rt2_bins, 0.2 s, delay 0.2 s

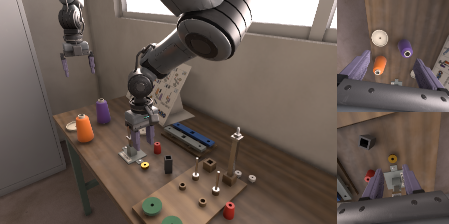R 286 -74 107, 0 0 -100, -100 -4 0, 42. L 243 360 249, 0 0 -100, 99 -13 0, 94. Base. Camera -9 -592 528, 54 70 -46, 80 -61 1

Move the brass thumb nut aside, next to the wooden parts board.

0 128 128 114 128 128 128 142 128 128 114 128 128 128 0 128 128 128
